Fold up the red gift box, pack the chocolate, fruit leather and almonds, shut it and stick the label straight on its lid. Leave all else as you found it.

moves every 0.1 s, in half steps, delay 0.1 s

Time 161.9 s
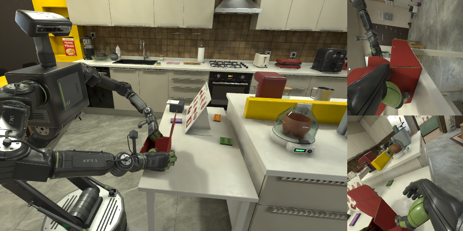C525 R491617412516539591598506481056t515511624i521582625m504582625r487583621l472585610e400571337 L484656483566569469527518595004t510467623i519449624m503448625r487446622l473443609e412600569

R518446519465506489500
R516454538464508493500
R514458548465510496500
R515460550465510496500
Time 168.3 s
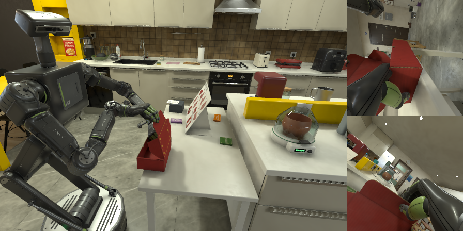C525 R479601452577562488561422491000t516539624i523552624m504552625r488554621l473558609e416615388 L484656483566569469526517595004t510467623i519449624m503447625r487446622l473443609e412600569

R499532506494498463500
R516538503495500467500
R538540499496500479500t503529486m502486491
R554540497499498488500 L492536499
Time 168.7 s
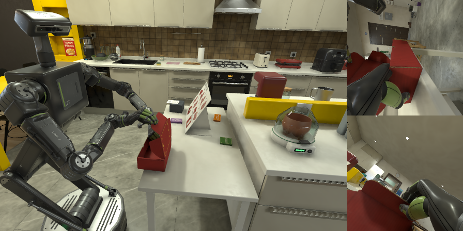C525 R480605452591538486538408494000t516539624i523551624m503551625r488552621l473557608e412617385 L484656483566569469526517595004t510467623i519449624m503447625r487446622l473443609e412599569

R561536496499498493500e513490499
R560536493500498496500t503531485m503485492r500497499e514488504
R557538494e512492507
R554542495500498500500
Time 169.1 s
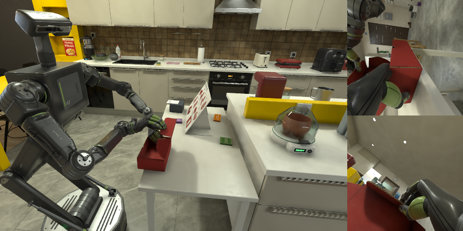C525 R491610450593533486533406495000t516538624i523550624m503551625r488551620l473556608e414616385 L484656483566569469526517595004t510467623i519449624m503447625r487446622l473443609e412599569

R554546495500498500500
R552548496500498500500t503532484i497488494m501486492
R545552496501498498500
R533546499
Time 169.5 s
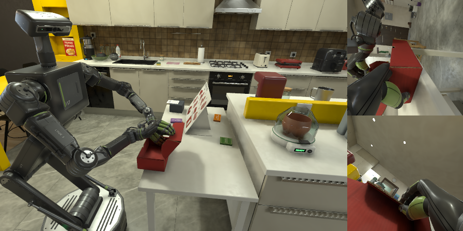C525 R501617449594530485530405496000t516538624i522551624m505552625r488550620l473556608e416615388 L484656483566569469526517595004t510467623i519449624m503447625r487446622l473443609e412599569

R505516504
R476484511501496507500i499488495m500486492
R459470513502496510500
R458468512501498512500m501485491
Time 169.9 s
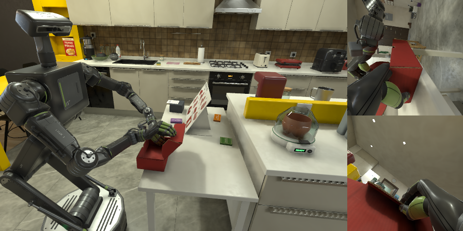C525 R501617449594530486530405496000t515539624i521551624m503552625r488551620l473556608e415616389 L484656483566569469527518595004t510467623i519449624m503447625r487446622l473443609e412599569

R456470511501500512500m504483489
R456472511502498510500t502523490i499492496m503488493r500499499
R465476511503498508500t500507498i500498499m500497499r500499500
R474482508503498508500t500499500i500502500m498502501r500501500l500501500
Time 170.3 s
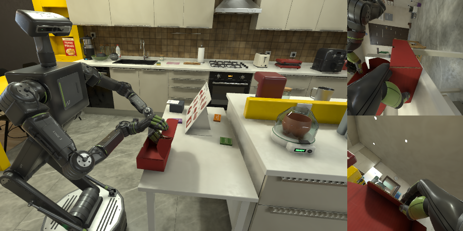C525 R491610450592536486536407495000t515538624i520551624m504551624r488551620l473556608e413617385 L484656483566569469527518595004t510467623i519449624m503447625r487446622l473443609e412600569

R486490507t500497500i500504501m498504501r500504500l500504500
R494496504501500503500t500496499i500506500m498507500r500507501l500506500
R498498504501500503500t500485500i500514501m499514500r499517501l499511501
R499496502t500488500i500515501m500511500l500510501
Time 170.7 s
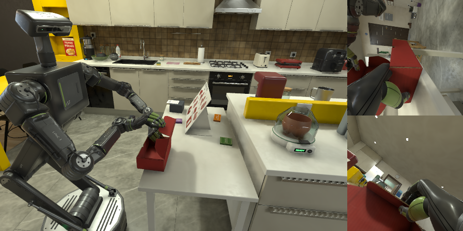C525 R487607451591539487539408494014t515531624i521560624m501560625r487560621l473563609e412617385 L484656483566569469527518595004t510467623i519449624m503447625r487446622l473443609e412600569

R498496499501500503500i500511501m502509500r500509500l499509500
R491496500500500504500i500506500m502505500r501505500l500506500
R470496504500500509500t500493500i500508500m502510500r501509500l500510500
R450496509503500514500t500493500
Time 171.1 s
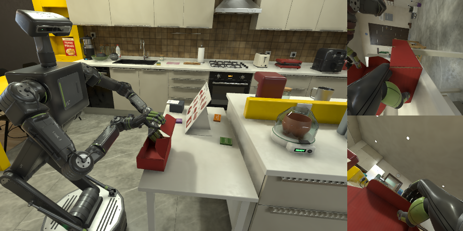C525 R484606452590543487542410494036t515522624i521573625m503572625r488572621l473575609e412618385 L484656483565569468527518595004t510467623i519449624m503447625r487446622l473443609e412600569

R448504508504496521500m501506500e487510501
R458516506503494528500m500502500e489506495
R467526501502492531500e490506493
R471532501502492536500e487508494
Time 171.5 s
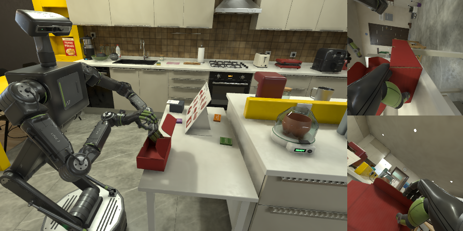C525 R473610453580559491559419494045t515517624i521577625m504577625r488577621l473580609e409620385 L484656483566569468527518595004t510467623i519449624m503447625r487446622l473443609e412600569

R473534501503490538500e489506495
R475534502505490539500e491504496
R476534500503492538500e491506496
R478534499503492538500e495504498
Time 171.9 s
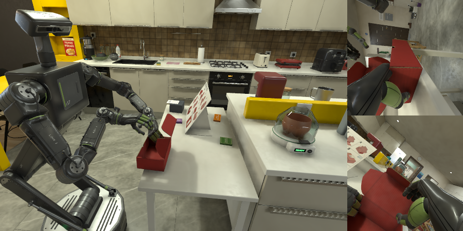C525 R466618454561579498579439498046t515517624i521577625m504577625r488577621l473580609e406621384 L484656483566569469527518595004t510467623i519449624m503447625r487446622l473443609e412600569

R495534498501492538500e502498496
R511536496501492538500e508494497
R518536495499492537500
R518536495498492539500
